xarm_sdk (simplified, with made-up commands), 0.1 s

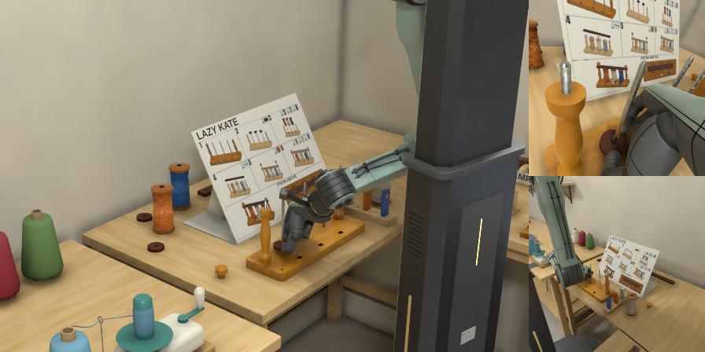R 246 180 35, 23 30 -93, 80 -60 0, 18, tips 23 30 129, 23 82 131, 8 53 79, -14 51 70. Base. Camera -1205 1341 1013, 73 -56 -39, -60 -80 1
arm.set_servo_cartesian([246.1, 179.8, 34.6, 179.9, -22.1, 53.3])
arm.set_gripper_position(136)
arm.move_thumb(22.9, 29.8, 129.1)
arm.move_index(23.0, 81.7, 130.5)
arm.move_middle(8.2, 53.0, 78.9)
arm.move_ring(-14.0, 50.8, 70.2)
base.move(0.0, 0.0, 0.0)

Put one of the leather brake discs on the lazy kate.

arm.set_servo_cartesian([246.0, 179.8, 26.6, 180.0, -22.0, 53.3])
arm.set_gripper_position(28)
arm.move_thumb(22.9, 34.9, 127.9)
arm.move_index(23.0, 76.8, 128.5)
arm.move_middle(8.2, 54.0, 75.9)
arm.move_ring(-13.9, 51.2, 68.0)
